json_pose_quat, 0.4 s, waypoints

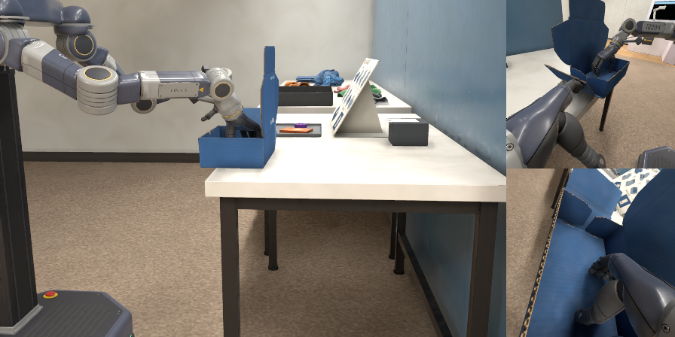R 637 -24 797, 1 0 -100, 43 90 0, 72, tips 15 2 124, 21 90 125, 4 88 125, -13 91 121, -28 91 108. L 514 302 854, -34 -59 -73, -77 62 -15, 96, tips 15 36 106, 21 -129 107, 4 -130 108, -13 -131 104, -31 -125 83. Base. Camera 853 -1531 1090, -12 97 -21, 99 12 -1
{"right": {"position": [0.637, -0.024, 0.797], "rotation": [0.003, 0.221, 0.975, 0.001], "gripper": 0.072, "thumb": [0.015, 0.002, 0.124], "index": [0.021, 0.090, 0.125], "middle": [0.004, 0.088, 0.125], "ring": [-0.013, 0.091, 0.121], "little": [-0.028, 0.091, 0.108]}, "left": {"position": [0.514, 0.302, 0.854], "rotation": [0.295, 0.377, -0.850, 0.218], "gripper": 0.096, "thumb": [0.015, 0.036, 0.106], "index": [0.021, -0.129, 0.107], "middle": [0.004, -0.130, 0.108], "ring": [-0.013, -0.131, 0.104], "little": [-0.031, -0.125, 0.083]}, "base": [0.000, 0.000, 0.000]}

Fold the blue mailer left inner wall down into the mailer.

{"right": {"position": [0.635, -0.026, 0.784], "rotation": [-0.001, 0.220, 0.975, -0.003], "gripper": 0.070, "thumb": [0.015, 0.005, 0.125], "index": [0.021, 0.089, 0.125], "middle": [0.004, 0.090, 0.125], "little": [-0.028, 0.092, 0.108]}, "left": {"position": [0.534, 0.280, 0.875], "rotation": [0.212, 0.279, -0.919, 0.181], "thumb": [0.015, 0.036, 0.107], "index": [0.022, -0.130, 0.106], "middle": [0.004, -0.131, 0.108], "ring": [-0.013, -0.129, 0.106], "little": [-0.030, -0.124, 0.085]}}
